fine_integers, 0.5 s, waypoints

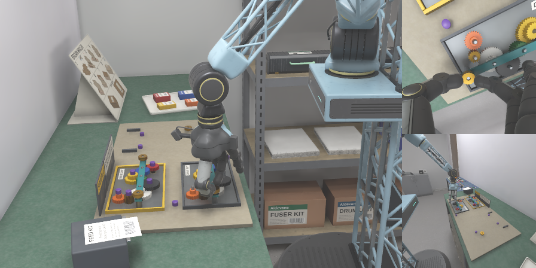R 471 427 59, -2 -8 -100, -34 -94 9, 18, tips 0 -22 158, 30 105 171, 0 19 161, -30 106 171. Base. Camera 406 1512 639, 8 -92 -37, -100 -7 -3
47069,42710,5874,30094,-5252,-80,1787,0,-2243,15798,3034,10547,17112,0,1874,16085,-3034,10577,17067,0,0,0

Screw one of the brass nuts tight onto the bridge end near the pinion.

47013,42676,5831,29384,-8254,-286,303,0,-1998,15677,3034,10537,17120,0,1323,15831,-3034,10614,17006,8,1,1
